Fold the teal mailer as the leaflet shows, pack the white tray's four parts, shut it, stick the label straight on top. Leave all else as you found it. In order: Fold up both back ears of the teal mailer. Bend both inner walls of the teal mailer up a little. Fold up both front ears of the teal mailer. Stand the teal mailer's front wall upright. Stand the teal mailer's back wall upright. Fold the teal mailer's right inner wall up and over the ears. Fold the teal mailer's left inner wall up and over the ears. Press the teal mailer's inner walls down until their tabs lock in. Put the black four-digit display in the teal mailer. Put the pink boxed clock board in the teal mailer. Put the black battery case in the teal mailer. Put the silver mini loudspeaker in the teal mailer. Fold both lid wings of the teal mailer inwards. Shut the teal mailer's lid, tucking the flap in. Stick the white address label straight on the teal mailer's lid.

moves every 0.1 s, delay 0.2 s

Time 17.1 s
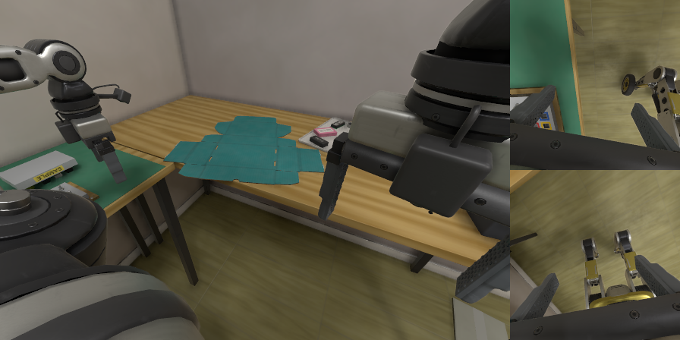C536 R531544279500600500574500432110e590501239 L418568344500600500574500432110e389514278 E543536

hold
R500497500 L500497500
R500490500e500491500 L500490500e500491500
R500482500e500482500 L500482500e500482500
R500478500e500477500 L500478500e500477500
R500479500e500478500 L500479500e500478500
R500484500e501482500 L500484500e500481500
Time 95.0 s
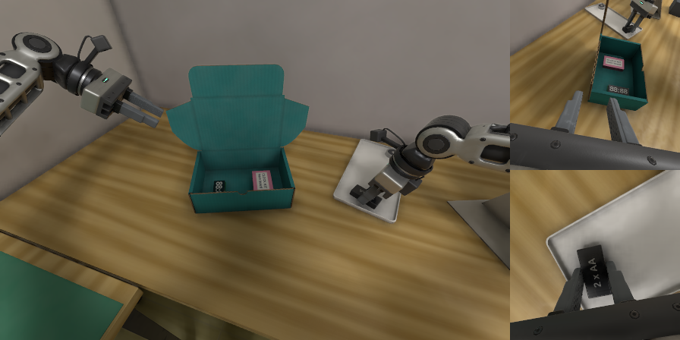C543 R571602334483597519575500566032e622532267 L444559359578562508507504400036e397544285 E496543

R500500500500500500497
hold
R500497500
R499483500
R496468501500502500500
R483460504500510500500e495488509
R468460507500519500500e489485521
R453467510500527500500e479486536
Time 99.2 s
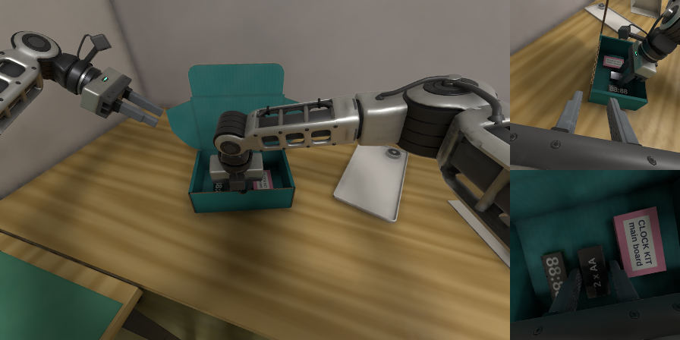C543 R489599340498597526600500507041e559531310 L444559359578562508507504400036e397543285 E496543

R513442501500501500500
R536459504500503500500
R558483506499504500500
R570496508499504500500
R572499508500504500518e559501478
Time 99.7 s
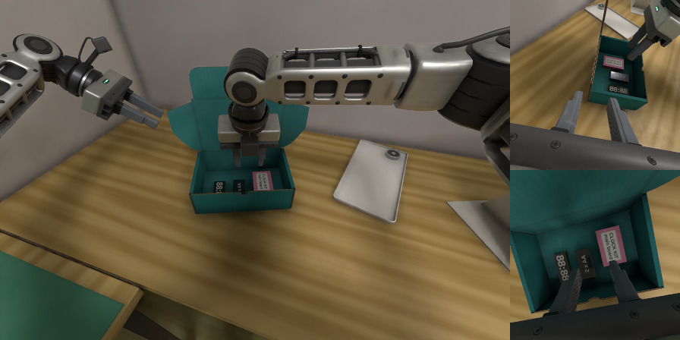C543 R500578341499597526600500505041e567521308 L444560359578562508507504400036e398544285 E496543

R571501509500505500500e554500474
R570502512500505499500e547503473
R569504516500508499500e539505474
R569505520500511500500e531504476
R568507524500515500500
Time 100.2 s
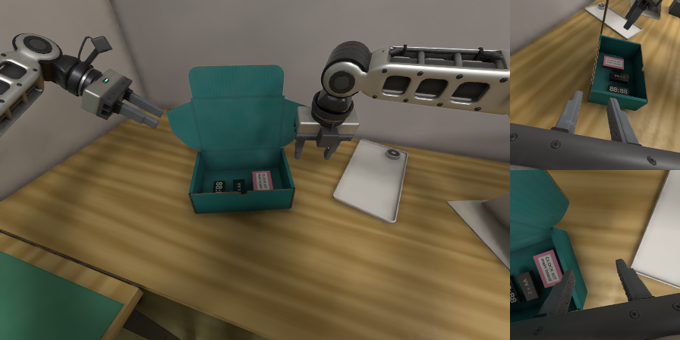C543 R538578346501597526600500496059e597521296 L444560359578562508507504400036e397544285 E496543

R566508528500518500500
R564509530500519499500
R564510532500518499500
R564510533500518500500e498504502
R562510532500518500500e492503508
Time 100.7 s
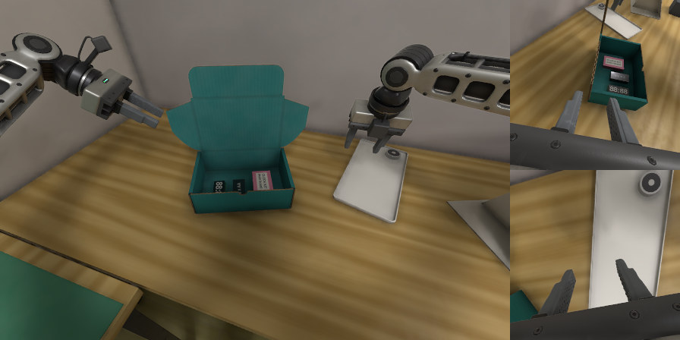C543 R573581360508597524594500467059e608525287 L444560359578562508507504400036e397544285 E496543

R557508530500517499500
R552508528500516499500
R542513523501513499500
R530520516501509499500
R516518510501505499500
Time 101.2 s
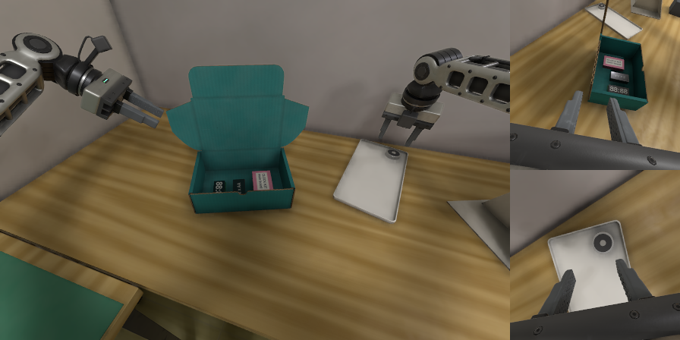C543 R606587377516597520578500438059e601529294 L444560359578562508507504400036e397544285 E496543

R505509505
hold
R499500500500500500500
hold
hold
R499510500
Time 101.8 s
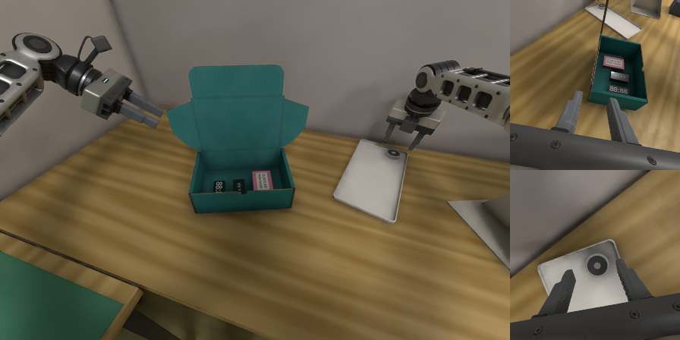C543 R611592379517597519575500434059e597532297 L444560359578562508507504400036e397544285 E496543

R498525500
R497526501
R495514503
R495504504
R498503502500500500497
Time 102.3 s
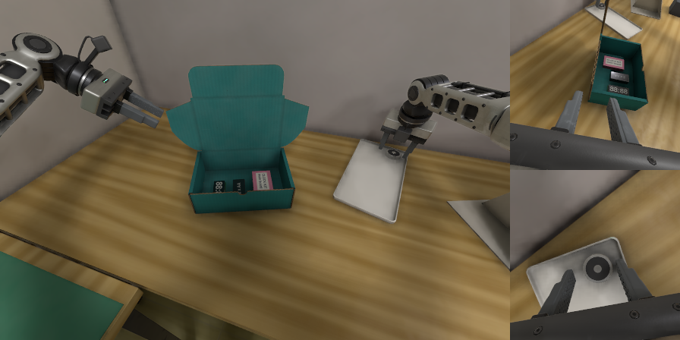C543 R609601380517597519575500434059e595536298 L444560359578562508507504400036e397544285 E496543

R500504500
R500503500500500500497
R500502500
R500501500500500500497
hold
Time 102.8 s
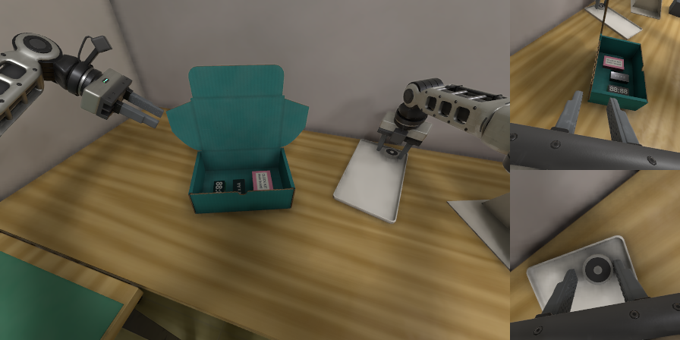C543 R609602380517597519575500434053e594537298 L444560359578562508507504400036e397544285 E496543

R500500500500500500497
hold
R500500500500500500497
hold
R500499500500500500497
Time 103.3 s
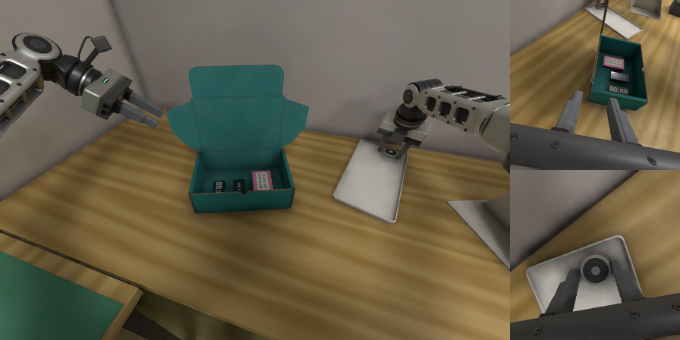C543 R609602380517597519575500434044e594537298 L444560359578562508507504400036e397544285 E496543

hold
R500500500500500500497
R500489500
R499472500
R488464494500497500500e516477491
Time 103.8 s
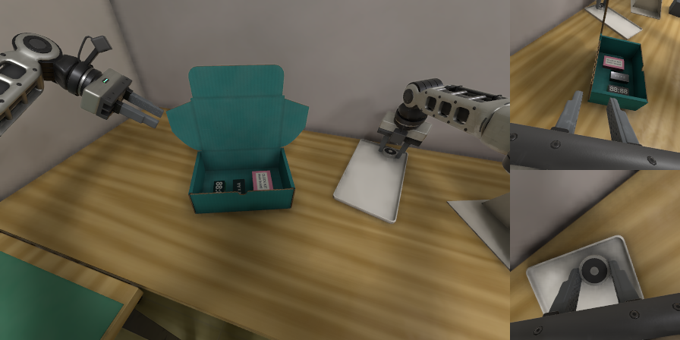C543 R609602380517597519575500434041e594537298 L444560359578562508507504400036e397544285 E496543

R472467486500492500500
R458475479500487500500
R448482475500484500500
R441487472500482500500
R438489471500482501500e508492492
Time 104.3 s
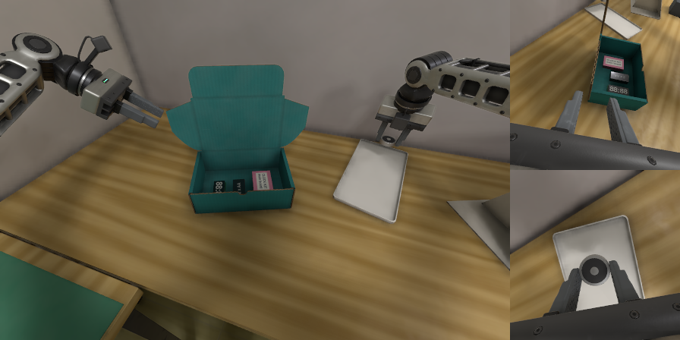C543 R592585372514596522585500448041e605527291 L444560359578562508507504400036e397544285 E496543

R438490471499482501500e502490497
R438490471499482500500
R436490473499481500500
R435491477500481501500
R434493482500483501500
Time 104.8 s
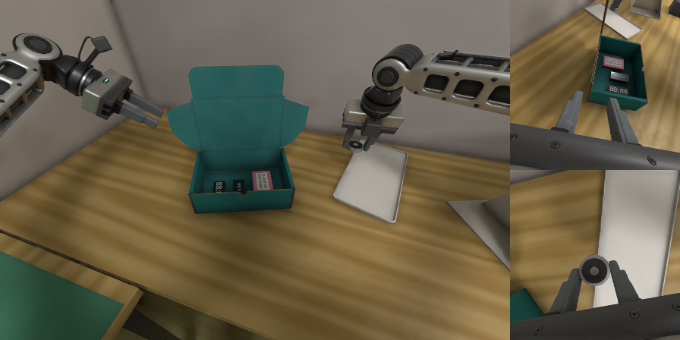C543 R563580359507596525597500476041e606524289 L444560359578562508507504400036e397544285 E496543

R433496488499489500500e467494524
R432498493499493500500e458493527
R432499499500495500500e452495526
R433500503500496500500e446498524
R433501506500497501500e443500520
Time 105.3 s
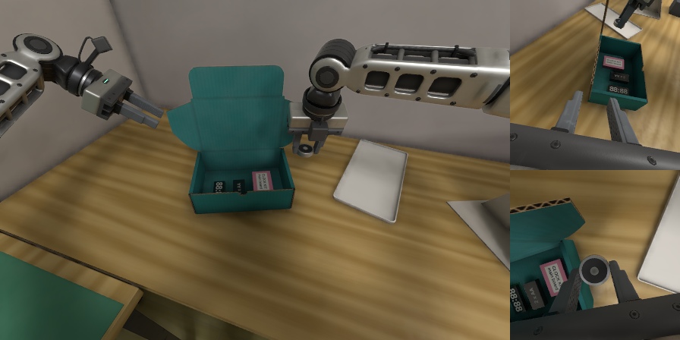C543 R524578352501597526600500499041e587521302 L444560359578562508507504400036e397544285 E496543

R433501507500497501500e441501515
R435501507500496501500
R441503506500496500500
R455509505501497500500
R472511504
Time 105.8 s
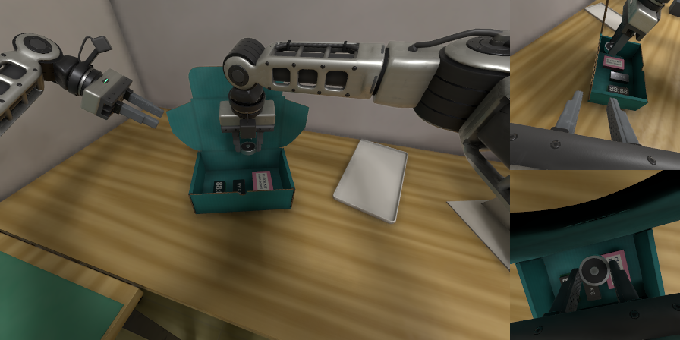C543 R490579355499597525600500505041e555522310 L444560359578562508507504400036e397544285 E496543

R488506503
hold
hold
R501500500
R501505500
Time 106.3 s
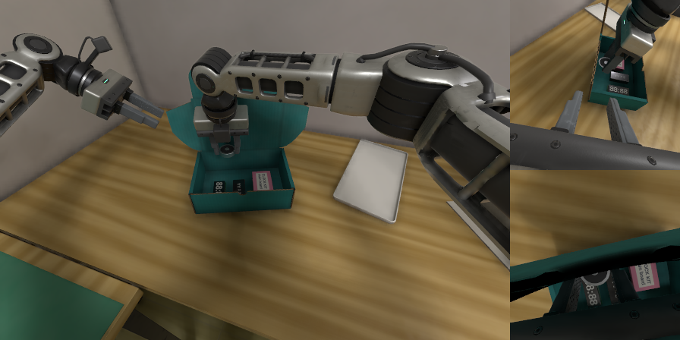C543 R482581356498597526600500507041e547525309 L444560359578562508507504400036e397544285 E496543

R501517500
R500529500
R500537500e498515500
R500537500
R500531500
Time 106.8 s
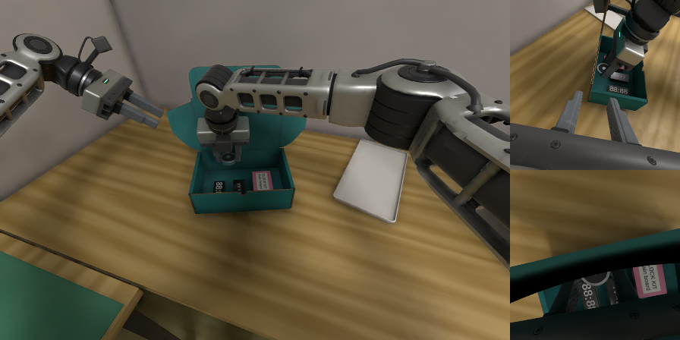C543 R482592356498597526600500507041e547530310 L444560359578562508507504400036e397544285 E496543

R500522500
R500513500
R500506500500500500509
hold
R500499500
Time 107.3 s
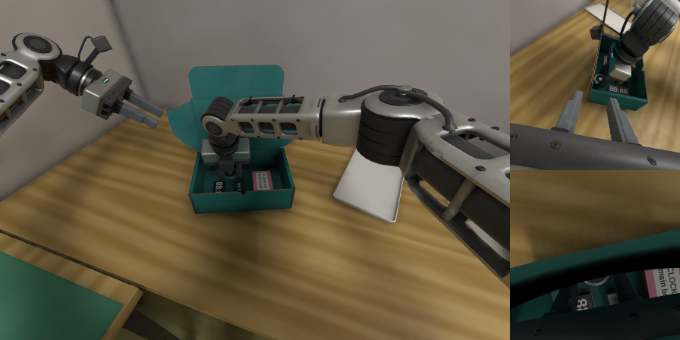C543 R482603356498597526600500507050e546535309 L444560359578562508507504400036e397544285 E496543

hold
hold
hold
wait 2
R501483498
R501464496
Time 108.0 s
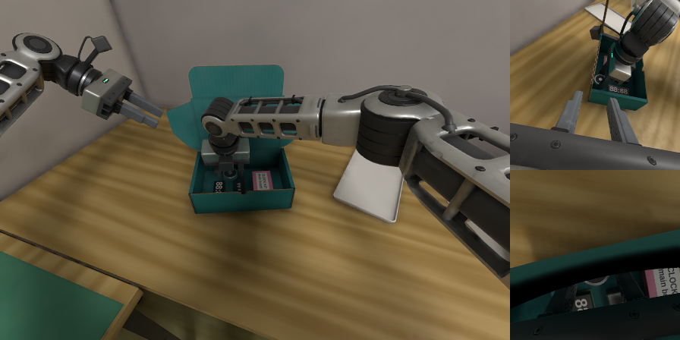C543 R482602356498597526600500507050e546535309 L444560359578562508507504400036e397544285 E496543

R502448494
R506443493500498501500e514468500
R525451493501486502500e540473499
R545465493503473503500e566483495
R558476494504466505500
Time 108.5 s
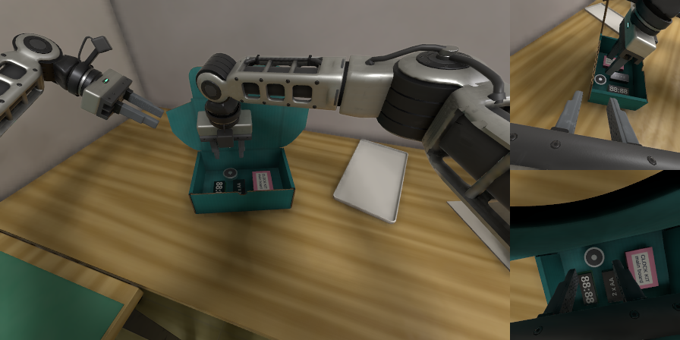C543 R487578353495596527599501515050e556522310 L444560359578562508507504400036e398544285 E496543

R561481493504464505480
R562483493504463505500
R561483493504463505500
R558482497504461505500
R552480504505460505500e533506476
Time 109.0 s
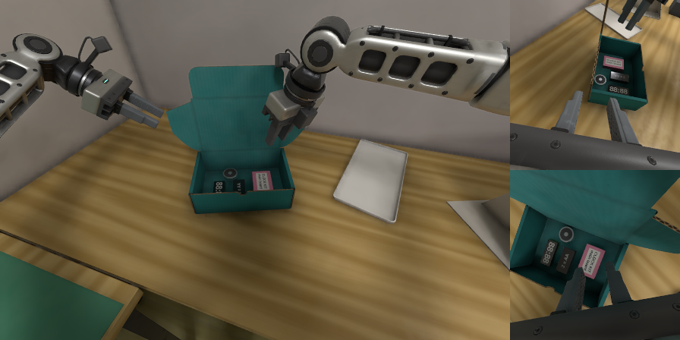C543 R515567350472593524574505567030e589522301 L444560359578562508507504400036e397544285 E496543

R535479519505462505500e506501496
R518479532504464504500e480497515
R505482537504468504500
R499484536504473503500
R498489525503482502500
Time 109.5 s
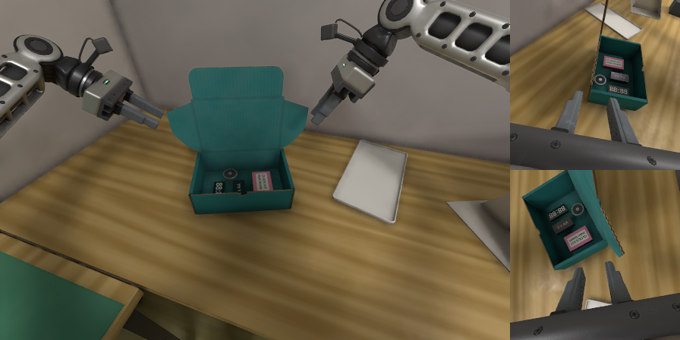C543 R534555360452588502509502600030e596524298 L444560359578562508507504400036e397544285 E496543

hold
R499500502
hold
hold
hold
